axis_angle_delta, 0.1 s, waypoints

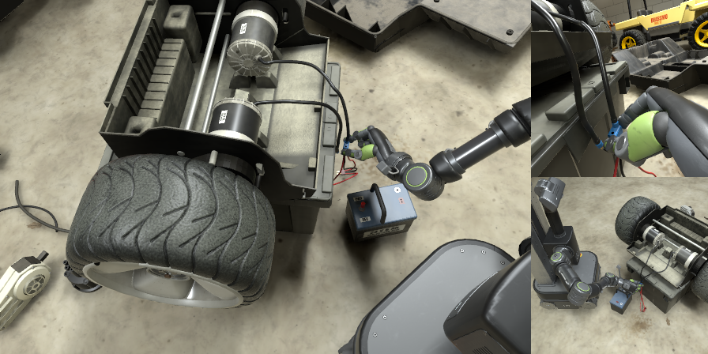R 519 -136 250, 68 47 -56, 63 -77 11, 8, tips 18 33 113, 19 64 112, 7 51 61, -12 48 55, -26 45 51. Camera 172 295 1119, 42 -23 -88, -63 -77 -10

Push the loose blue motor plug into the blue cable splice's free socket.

position: -0.1 0.4 -1.8; rotation: -0.61 0.79 -0.01 0.7; gripper: 0.0; thumb: 0.4 2.4 -1.0; index: 0.2 -1.5 -0.4; middle: 0.0 0.0 0.0; ring: 0.0 0.0 0.0; little: 0.0 0.0 0.0
